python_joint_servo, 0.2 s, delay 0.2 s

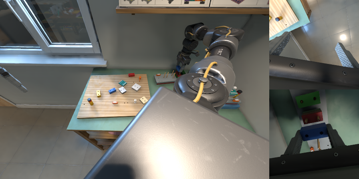R joints 83 96 -95 58 -80 8 6, 219 -813 133, 1 1 -100, -73 68 0, 55. L joints 147 -5 -143 93 -27 54 -169, 517 56 411, 0 0 -100, 0 100 0, 110. Torso joints 832. Base. Head -52 50. Camera 97 -61 663, 39 -50 -77, -79 -62 0
right.servo_j([1.451, 1.674, -1.664, 1.018, -1.391, 0.133, 0.106])
right.gripper.move(0.055)
left.servo_j([2.570, -0.085, -2.503, 1.621, -0.473, 0.949, -2.944])
left.gripper.move(0.110)
torso.move(0.832)
base.move(0.000, 0.000, 0.000)
head.move(-0.908, 0.878)

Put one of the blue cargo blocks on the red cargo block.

right.servo_j([1.427, 1.653, -1.672, 0.939, -1.383, 0.149, 0.073])
right.gripper.move(0.049)
left.servo_j([2.572, -0.084, -2.502, 1.623, -0.473, 0.950, -2.943])
